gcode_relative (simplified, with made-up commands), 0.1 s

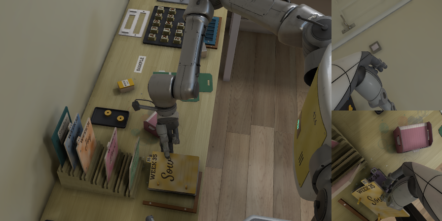R 473 -84 82, -26 73 -63, 4 -64 -77, 0, tips 18 44 132, 27 58 133, 6 58 131, -11 43 72. L 486 331 371, 79 -60 12, -61 -80 -2, 104, tips 9 10 133, 25 -112 135, 6 -113 135, -11 -113 131. Base. Camera 360 665 1176, 10 -64 -76, -98 -17 1

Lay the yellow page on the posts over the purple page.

T1 G91 G1 X2.0 Y4.4 Z-2.1 A0.7 B0.2 C0.0 S0.0
